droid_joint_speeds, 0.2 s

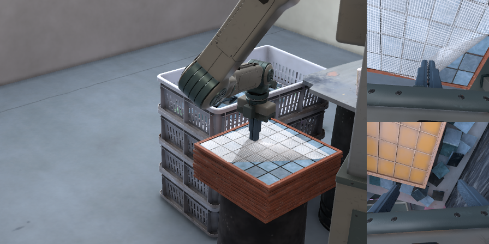R joints 40 19 45 15 -87 -14, 685 -464 176, 0 0 -100, 0 -100 0, 110. L joints -18 30 95 30 -77 -12, 329 441 56, -1 0 -100, -26 -96 0, 2. Torso joints 827. Camera -1215 -130 947, 79 41 -46, 47 -88 0

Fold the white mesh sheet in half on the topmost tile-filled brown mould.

[0.00, 0.00, 0.01, 0.00, 0.00, 0.00, 0.00, 0.28, 0.14, -0.39, 0.18, 0.08, 0.58, 0.97, 0.000]
